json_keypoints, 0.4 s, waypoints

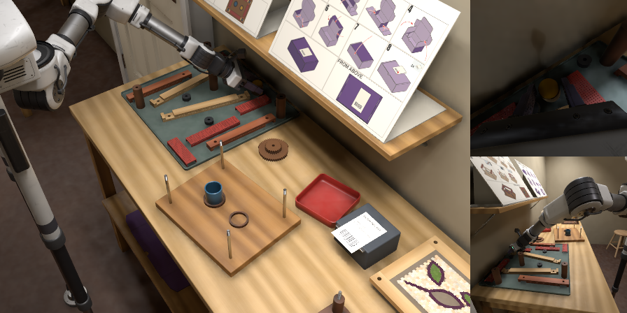R 908 -17 838, 71 -30 -64, -39 -92 0, 51. Base. Camera 49 -1279 2018, 37 61 -70, 83 -55 -4
{"arm": {"points": [822.9, 19.1, 914.7, 921.6, 15.9, 838.1, 894.2, -49.1, 837.8]}, "base": [0.0, 0.0, 0.000]}

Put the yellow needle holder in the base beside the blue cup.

{"arm": {"points": [822.8, 19.1, 908.3, 918.5, 8.6, 831.7, 897.4, -41.6, 831.5]}, "base": [-0.2, 0.0, 0.000]}
